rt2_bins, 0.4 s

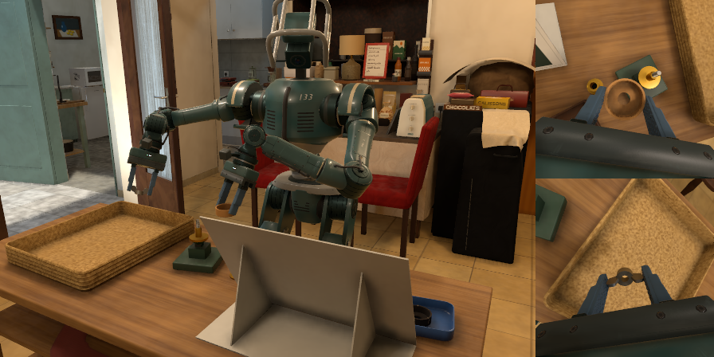R 517 -319 180, 47 2 -88, 66 -67 34, 51. L 517 3 175, 42 -20 -88, -42 -91 1, 57. Base. Camera 1474 671 598, -84 -47 -28, -48 87 -2

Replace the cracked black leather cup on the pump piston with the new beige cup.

0 128 128 128 128 128 128 160 151 73 129 129 128 106 147 128 128 128
